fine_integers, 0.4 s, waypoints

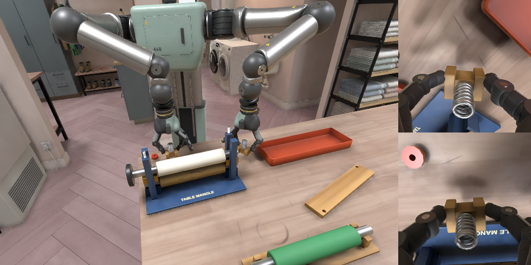R 428 32 74, 0 0 -100, -38 92 0, 40, tips 0 -29 144, 23 79 145, 0 29 145, -23 78 145. L 382 325 67, -1 0 -100, 54 84 -1, 40, tips 0 30 144, 23 -78 145, 0 -28 146, -23 -89 140. Base. Camera 1071 243 544, -85 -12 -52, -11 99 -5
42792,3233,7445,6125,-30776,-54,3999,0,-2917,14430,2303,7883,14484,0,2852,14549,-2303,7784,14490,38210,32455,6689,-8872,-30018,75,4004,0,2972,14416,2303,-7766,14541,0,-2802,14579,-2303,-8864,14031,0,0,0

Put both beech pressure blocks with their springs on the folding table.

42167,3203,3338,6138,-30782,-91,2506,0,-15,13343,2303,7872,14492,0,-1168,12745,-2303,7815,14516,38063,32554,3280,-9681,-29826,35,2562,0,141,13343,2303,-7733,14555,0,1309,12683,-2303,-8897,14028,-9,-11,2
